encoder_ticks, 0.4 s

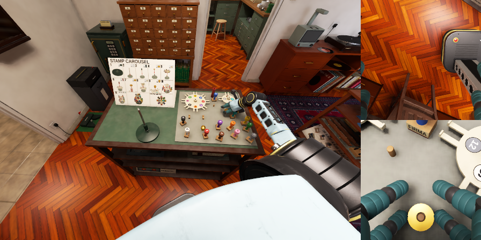R joints -6 46 19 80 62 -59 58, 483 -549 34, 57 6 -82, 12 -99 1, 24, tips 19 -20 131, 19 20 131, -19 22 131, -19 -22 131. L joints 37 130 -21 113 -53 97 -85, 292 449 399, 0 0 -100, 0 -100 0, 112, tips 19 66 131, 19 -66 131, -19 -66 131, -19 66 131. Torso joints 750. Base. Head -26 52. Camera 119 -33 622, 55 -27 -79, -44 -90 0
1981,2569,2260,2959,2755,1374,2713,24,19,-20,131,19,20,131,-19,22,131,-19,-22,131,2469,3522,1809,3334,1447,3150,1083,112,19,66,131,19,-66,131,-19,-66,131,-19,66,131,750,0,0,2048,1754,2645

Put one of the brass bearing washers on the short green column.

1981,2569,2259,2958,2755,1374,2713,14,19,-16,130,19,14,130,-19,13,129,-19,-14,130,2469,3522,1809,3334,1447,3150,1083,112,19,66,131,19,-66,131,-19,-66,131,-19,66,131,750,0,0,2048,1755,2645
